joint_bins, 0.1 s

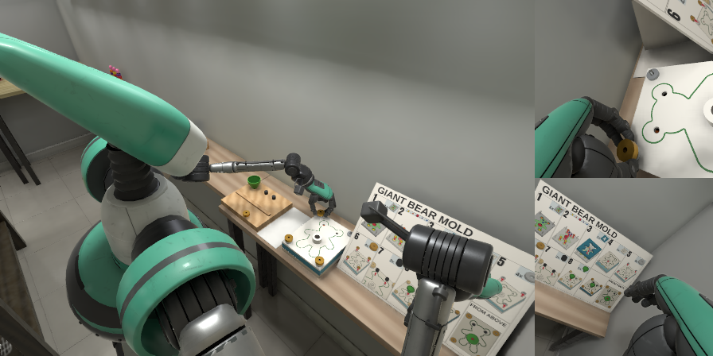R joints 2 66 46 128 78 -106 20, 338 -400 369, 0 0 -100, 100 0 0, 96, tips 15 -12 123, 21 106 124, 4 106 125, -13 107 122, -28 104 102. L joints 48 31 -53 87 49 -61 5, 556 79 66, -1 1 -100, -80 60 1, 20, tips 15 -30 124, 24 -65 125, 6 -65 125, -10 -40 59, -21 -40 53. Torso joints 347. Base. Camera -12 -479 810, 42 68 -60, 83 -55 -3

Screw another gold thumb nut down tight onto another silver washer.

128 128 128 128 128 128 128 255 128 128 128 128 128 128 128 128 128 128 128 128 128 128 128 136 122 127 108 161 118 72 15 128 128 128 128 128 128 128 128 128 128 128 128 128 128 128 128 128 128 128
